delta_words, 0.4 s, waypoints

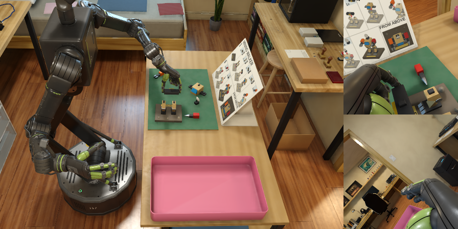R -189 865 637, 85 -4 53, 52 -10 -85, 96, tips 15 -12 123, 21 106 124, 4 106 125, -13 107 122, -28 104 102. L 43 1040 1184, 0 93 -37, -100 -1 -3, 48, tips 15 -4 126, 15 -88 127, 6 -45 63, -10 -43 56, -22 -41 51. Base. Camera 1963, 3 72 70, 100 -4 0

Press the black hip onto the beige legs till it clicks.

R right 0 L left 10 up 15 near 54 tipaway 0 close 15t501470498i502530497m500500501r500500500l500500500 B500500500
